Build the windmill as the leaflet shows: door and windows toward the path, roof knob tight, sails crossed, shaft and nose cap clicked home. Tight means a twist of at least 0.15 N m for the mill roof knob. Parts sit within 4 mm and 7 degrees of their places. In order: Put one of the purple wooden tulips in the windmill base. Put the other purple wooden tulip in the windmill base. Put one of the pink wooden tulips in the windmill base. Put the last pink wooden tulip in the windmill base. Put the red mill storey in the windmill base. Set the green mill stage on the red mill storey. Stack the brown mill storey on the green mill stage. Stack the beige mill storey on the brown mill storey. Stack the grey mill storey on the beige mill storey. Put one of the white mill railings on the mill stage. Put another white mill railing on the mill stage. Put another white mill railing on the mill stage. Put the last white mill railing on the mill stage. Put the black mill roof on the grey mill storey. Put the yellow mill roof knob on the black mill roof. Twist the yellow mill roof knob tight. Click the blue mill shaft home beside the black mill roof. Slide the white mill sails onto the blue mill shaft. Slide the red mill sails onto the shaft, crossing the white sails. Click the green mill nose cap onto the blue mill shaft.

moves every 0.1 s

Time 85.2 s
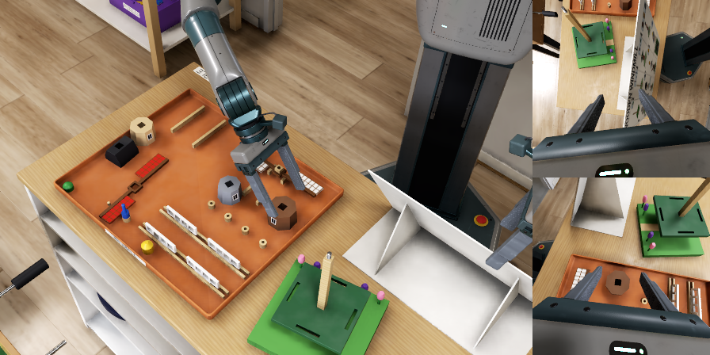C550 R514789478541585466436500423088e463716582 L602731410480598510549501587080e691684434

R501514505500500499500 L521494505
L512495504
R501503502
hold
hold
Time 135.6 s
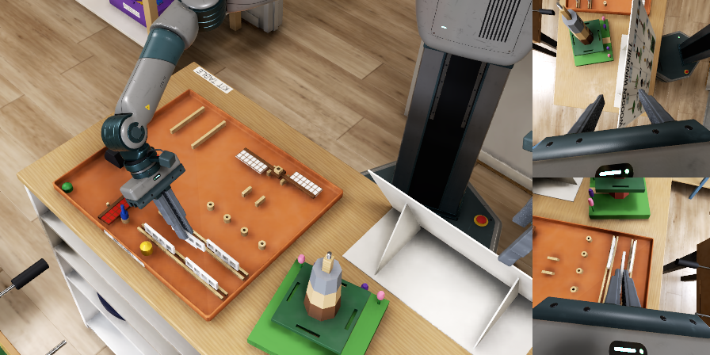C550 R458789456540587470436502423005e468705550 L606730411481598511549500587080e696684435

R540479439499495501500e527493440
R543479441499495501500e530496440
R547480443499495501500e533496441
R550482444499495501500
R553483447499495500500
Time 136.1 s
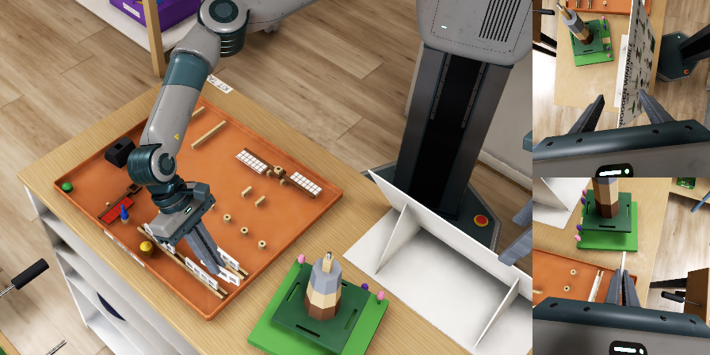C550 R479780426542587473443501418005e480702526 L606730411481598511549500587080e696684435

R556485451499496500500
R559487455499496500500
R560488458499496501500
R558490464499495500500
R555493470499496500500
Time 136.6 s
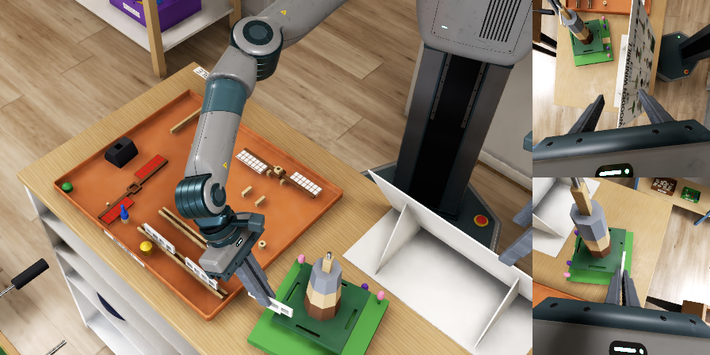C550 R504775407543587475449500414005e496701507 L606730411481598511549500587080e696684435

R548497477499497500500
R541501483
R531505490500499500500
R522509495
R512510498
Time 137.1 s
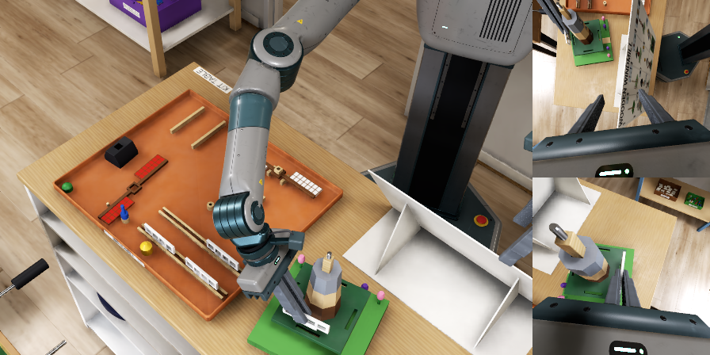C550 R519777400544587476451500413005e505703499 L606730411481598511549500587080e696684435

R506509500
R502507502
R501505503
R500503503
hold
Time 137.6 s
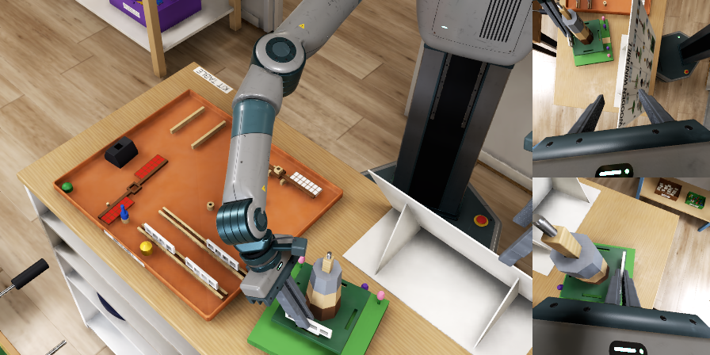C550 R520780399544586476451500413005e507705499 L606730411481598511549500587080e696684435

hold
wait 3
R501499503
R501499505
hold
R500498504
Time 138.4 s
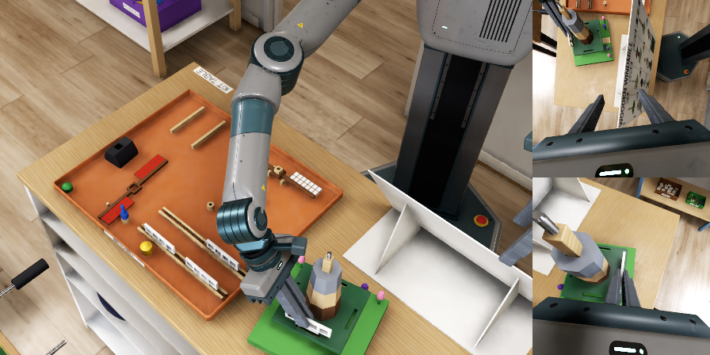C550 R520781400544587476451500413005e506705499 L606730411481598511549500587080e696684435

hold
hold
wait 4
R501501502499500500500
R502504501
R502506501499499499500
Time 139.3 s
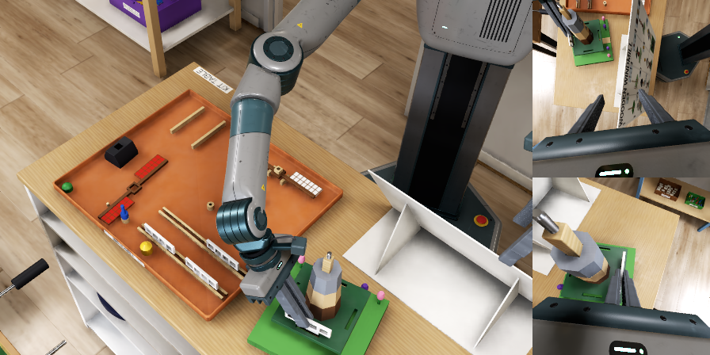C550 R520781400544586475451500413005e506705499 L606730411481598511549500587080e696684435

R502505501
R501505502
R500505503
R500505503
R500507503
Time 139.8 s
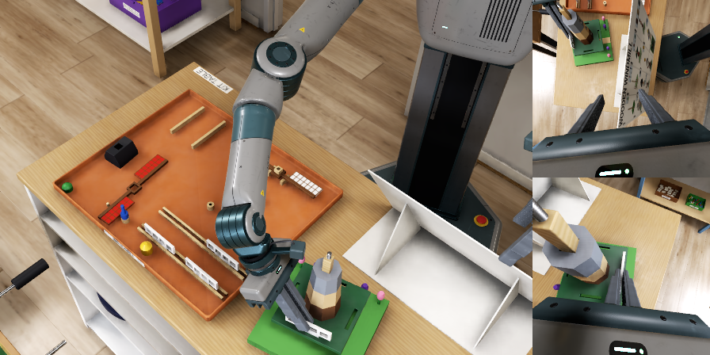C550 R520784400545586475452500412005e507708499 L606730411481598511549500587080e696684435

hold
hold
R501500503
hold
hold
R501500503500500500515
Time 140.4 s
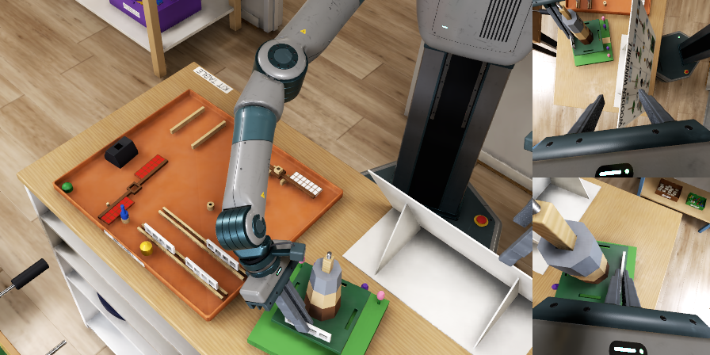C550 R520785400545586475452500412005e508708498 L606730411481598511549500587080e696684435

hold
hold
hold
R499492504
R495481506
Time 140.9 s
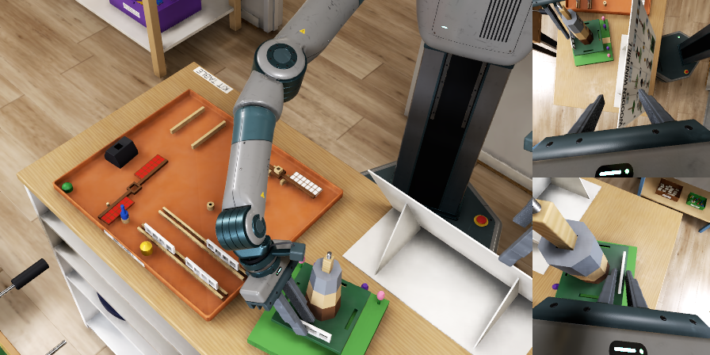C550 R520785400545586476452500412020e507708499 L606730411481598511549500587080e696684435

R489467508
R484456511
R483454513
R483459515501500501500
R482472521505501505500
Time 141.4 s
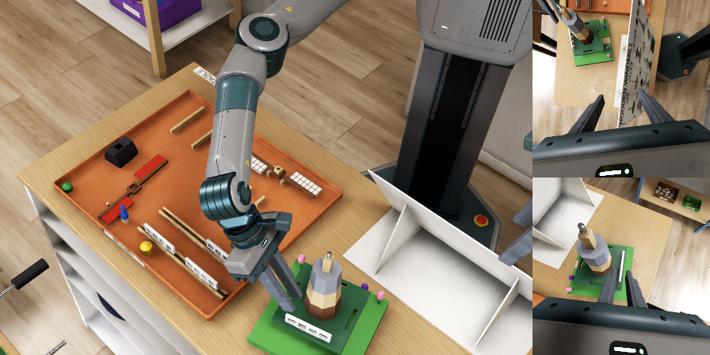C550 R513768404544586476452500412020e499698504 L606730411481598511549500587080e696684435

R477487532511503512500
R470502545517504519510e494469508
R465515557521506525500e496469505
R461525564524506530500e502475502
R460531566525507532500
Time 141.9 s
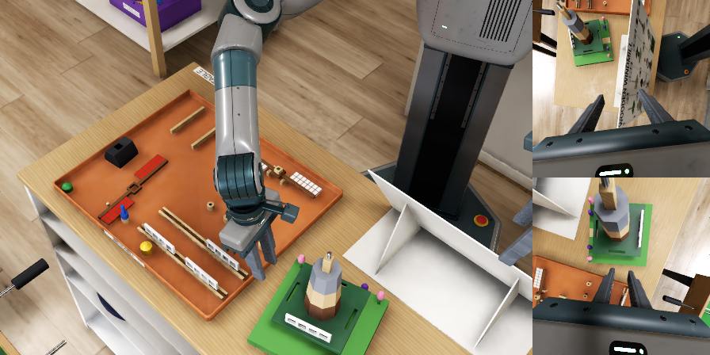C550 R499772426512599500444506417030e494684509 L606730411481598511549500587080e696683435

R459534563524507533500e511501489
R461534557522507532500e512514487
R466533549519506530500e512526486
R470530540516505527500e513532486
R477527531512503520500e511533488 Le496501499
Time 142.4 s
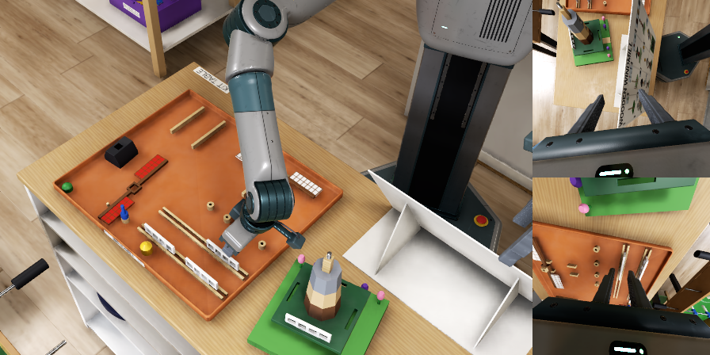C550 R483787448470591529434502425030e497688506 L606730411481598511549500587080e696684435

R483523522508502513500e508527492
R489518515
R494514508
R498510504
hold
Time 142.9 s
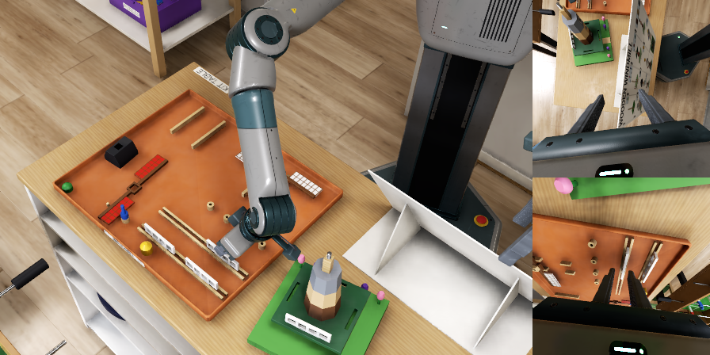C550 R479794453463587534433501426030e498695505 L606730411481598511549500587080e696684435

hold
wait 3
R500499501
R500499500
hold
hold
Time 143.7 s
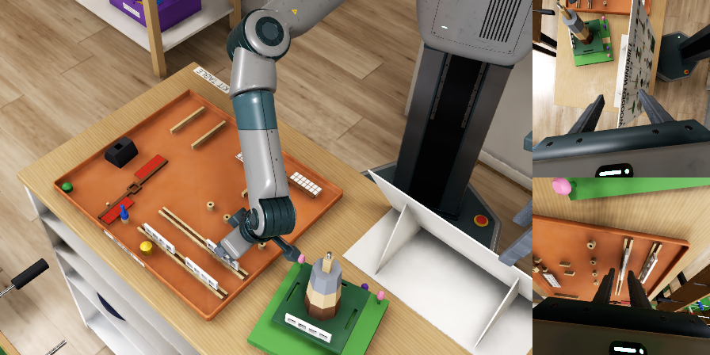C550 R479794452463587534433501426030e498696505 L606730411481598511549500587080e696684435

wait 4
R499506500
R498513498501501499500
R498517499
R499515499
R500512501
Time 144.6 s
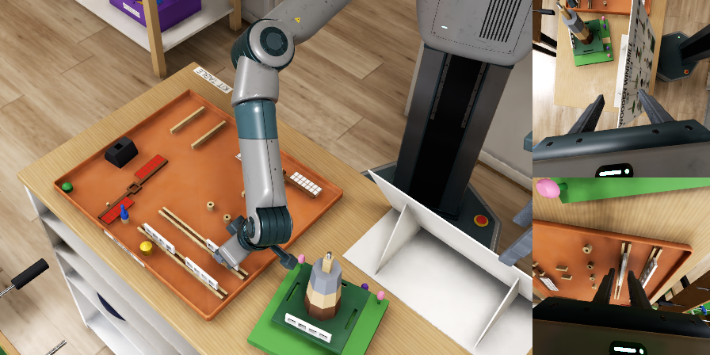C550 R478800451465587536432503427030e500701503 L606730411481598511549500587080e696684435

R500508501
R500504502
hold
hold
hold
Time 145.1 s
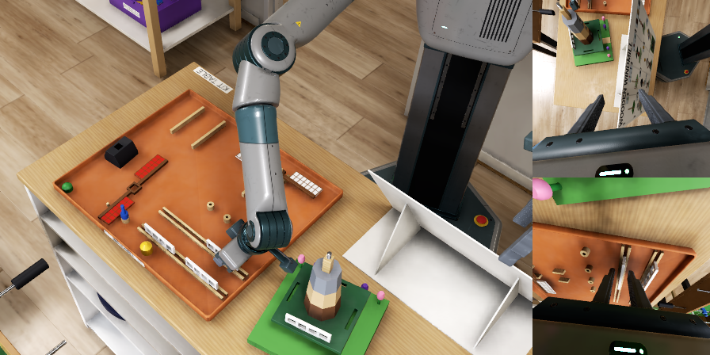C550 R478802451464587535432502427030e501702503 L606730411481598511549500587080e696684435

R500499501500500500470
hold
hold
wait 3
R501492501
R503484499500499500500
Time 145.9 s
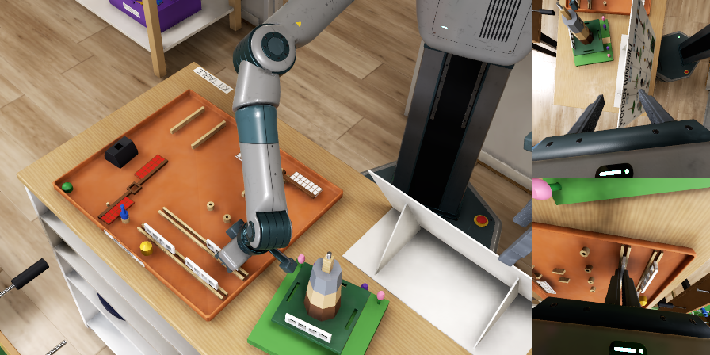C550 R478802451464586536432502427005e501702503 L606730411481598511549500587080e696684435

R511472494499495498500
R520464488499490496500
R530455484498479493500
R539449484497470490500
R545446487497463489500
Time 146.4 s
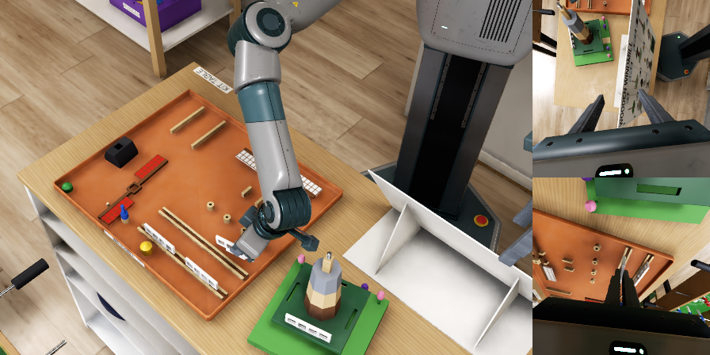C550 R488786446464590525451504413005e498689505 L606730411481598511549500587080e696684435

R549446492497461490500
R552448495496460492500
R554449497496459495500
R556451498496459497500e498464513
R558454499496459499500e502466510
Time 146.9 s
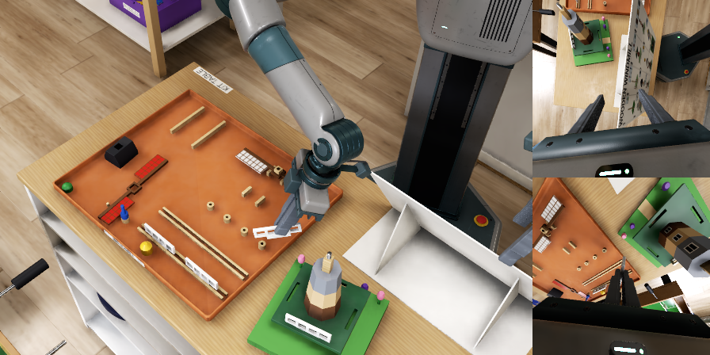C550 R510763443466594497511501401005e493670514 L606730411481598511549500587080e696684435

R561458498496459500500e507469505
R563462495495460502500
R563470489495462504500
R559481483495464506500
R550497474495467507500
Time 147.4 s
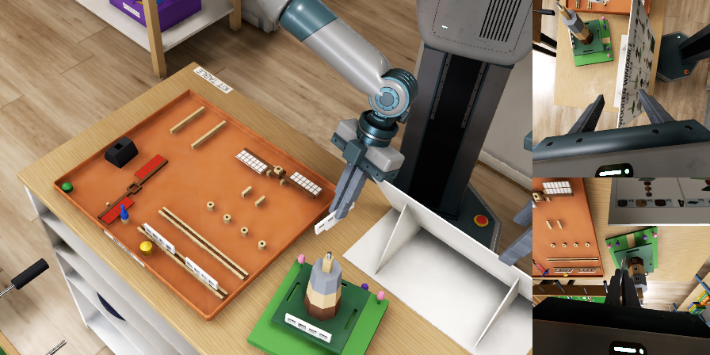C550 R537748439471591471565497424005e498659513 L606730411481598511549500587080e696684434

R540511466494470507500e522510476
R526528458495476506500e520522474
R514540453496483504500e520532472
R501547453497491502500
R494548457
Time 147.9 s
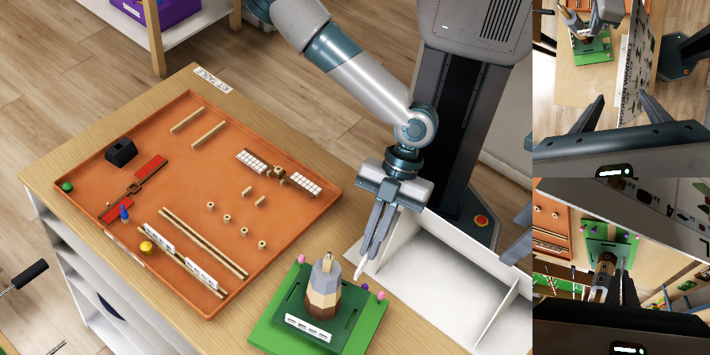C550 R549760420475587458587500450005e507668502 L606730411481598511549500587080e696684434

R489543465
R488537472
R489529479
R490523485
R494517492
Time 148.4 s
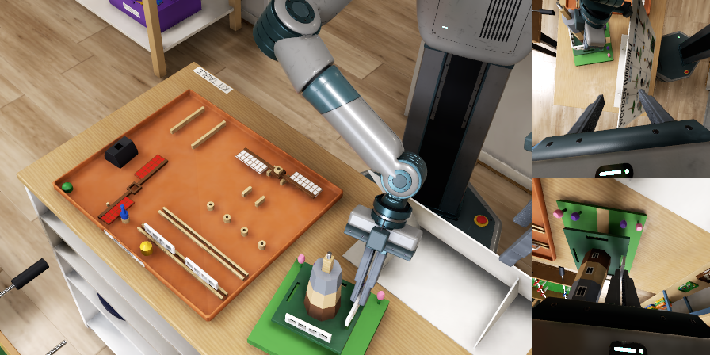C550 R545776407476587457587500451005e511682496 L606730411481598511549500587080e696684435

R496512497
R498508500e505505496
R499506501e504504497
hold
hold
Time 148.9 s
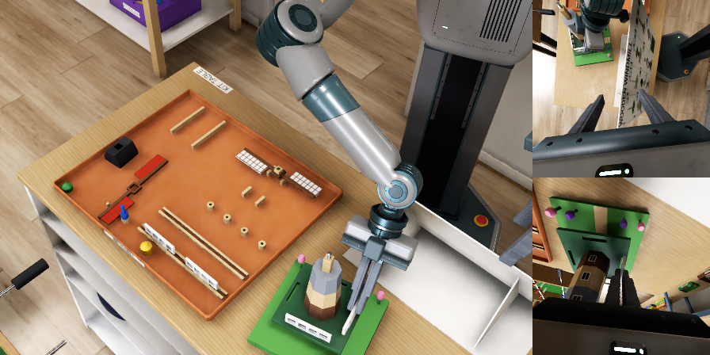C550 R544781406476587456587500451005e512684495 L606730411481598511549500587080e696684435

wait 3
R499499501
hold
hold
R499499502
hold
